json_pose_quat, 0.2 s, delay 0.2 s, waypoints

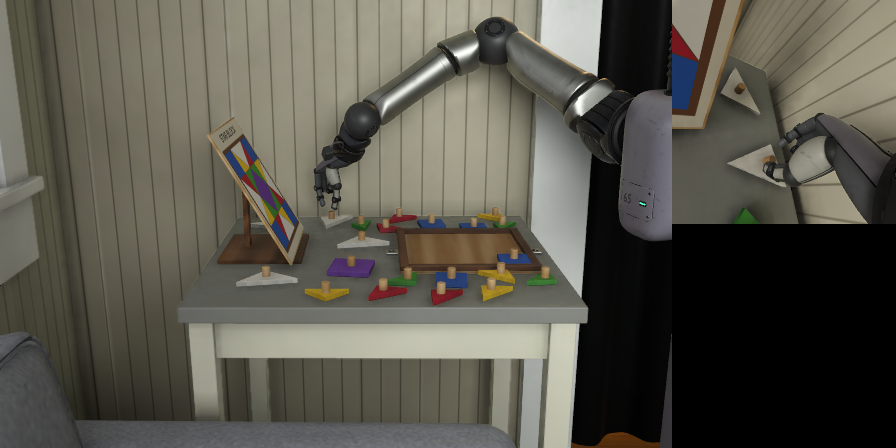R 522 -455 44, 0 1 -100, 44 -90 -1, 15, tips 13 20 104, 12 59 105, 6 37 63, -9 34 55. Base. Camera 799 1001 406, -19 -95 -27, -98 20 -2
{"arm": {"position": [0.522, -0.455, 0.044], "rotation": [0.003, -0.974, -0.227, -0.002], "gripper": 0.015, "thumb": [0.013, 0.020, 0.104], "index": [0.012, 0.059, 0.105], "middle": [0.006, 0.037, 0.063], "ring": [-0.009, 0.034, 0.055]}, "base": [0.000, 0.000, 0.000]}

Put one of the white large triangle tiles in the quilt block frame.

{"arm": {"position": [0.523, -0.456, 0.040], "rotation": [0.001, -0.973, -0.231, 0.001], "gripper": 0.016, "thumb": [0.012, 0.019, 0.104], "ring": [-0.009, 0.034, 0.054]}}
